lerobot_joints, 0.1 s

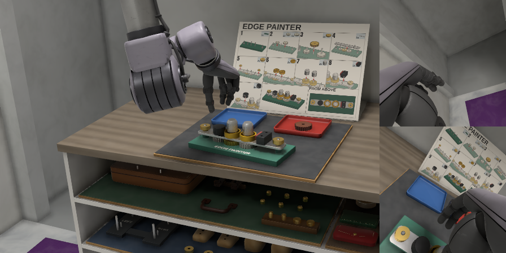R joints -18 11 113 -11 -63 38, 375 -368 135, 1 0 -100, 88 -48 0, 50, tips 15 14 125, 23 79 126, 5 79 126, -11 40 64, -27 38 57. L joints 22 23 85 23 -70 -2, 593 425 230, 0 0 -100, -100 0 0, 96, tips 15 12 123, 26 -105 124, 5 -106 125, -16 -106 122, -40 -102 103. Torso joints 623. Base. Camera -985 -478 599, 92 13 -36, 11 -99 -7
{"right_j1.pos": -18.4, "right_j2.pos": 11.4, "right_j3.pos": 112.7, "right_j4.pos": -10.8, "right_j5.pos": -63.0, "right_j6.pos": 38.0, "right_grip.pos": 52, "right_thumb_x.pos": 14.6, "right_thumb_y.pos": 13.7, "right_thumb_z.pos": 124.6, "right_index_x.pos": 23.4, "right_index_y.pos": 79.1, "right_index_z.pos": 125.8, "right_middle_x.pos": 5.0, "right_middle_y.pos": 79.2, "right_middle_z.pos": 125.5, "right_ring_x.pos": -11.3, "right_ring_y.pos": 40.0, "right_ring_z.pos": 64.0, "right_little_x.pos": -27.1, "right_little_y.pos": 37.6, "right_little_z.pos": 57.5, "left_j1.pos": 22.0, "left_j2.pos": 22.6, "left_j3.pos": 84.9, "left_j4.pos": 23.2, "left_j5.pos": -70.3, "left_j6.pos": -2.1, "left_grip.pos": 100, "left_thumb_x.pos": 15.0, "left_thumb_y.pos": 12.0, "left_thumb_z.pos": 123.1, "left_index_x.pos": 25.9, "left_index_y.pos": -105.4, "left_index_z.pos": 124.4, "left_middle_x.pos": 5.0, "left_middle_y.pos": -106.2, "left_middle_z.pos": 125.3, "left_ring_x.pos": -16.1, "left_ring_y.pos": -106.3, "left_ring_z.pos": 121.7, "left_little_x.pos": -39.7, "left_little_y.pos": -102.0, "left_little_z.pos": 103.2, "t1.pos": 622.6, "forward.pos": 0.0, "left.pos": 0.0, "turn_left.pos": 0.0}

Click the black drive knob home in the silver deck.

{"right_j1.pos": -22.5, "right_j2.pos": 16.1, "right_j3.pos": 120.9, "right_j4.pos": -7.9, "right_j5.pos": -67.9, "right_j6.pos": 40.3, "right_grip.pos": 72, "right_thumb_x.pos": 14.6, "right_thumb_y.pos": 3.7, "right_thumb_z.pos": 124.5, "right_index_x.pos": 24.4, "right_index_y.pos": 89.6, "right_index_z.pos": 125.8, "right_middle_x.pos": 5.0, "right_middle_y.pos": 90.2, "right_middle_z.pos": 125.5, "right_ring_x.pos": -11.4, "right_ring_y.pos": 40.0, "right_ring_z.pos": 65.4, "right_little_x.pos": -27.3, "right_little_y.pos": 37.7, "right_little_z.pos": 58.7, "left_j1.pos": 21.9, "left_j2.pos": 22.6, "left_j3.pos": 84.9, "left_j4.pos": 23.2, "left_j5.pos": -70.3, "left_j6.pos": -2.1, "left_grip.pos": 100, "left_thumb_x.pos": 15.0, "left_thumb_y.pos": 12.0, "left_thumb_z.pos": 123.1, "left_index_x.pos": 25.9, "left_index_y.pos": -105.4, "left_index_z.pos": 124.4, "left_middle_x.pos": 5.0, "left_middle_y.pos": -106.2, "left_middle_z.pos": 125.3, "left_ring_x.pos": -16.1, "left_ring_y.pos": -106.3, "left_ring_z.pos": 121.7, "left_little_x.pos": -39.7, "left_little_y.pos": -102.0, "left_little_z.pos": 103.2, "t1.pos": 622.6, "forward.pos": 0.0, "left.pos": -0.1, "turn_left.pos": 0.0}
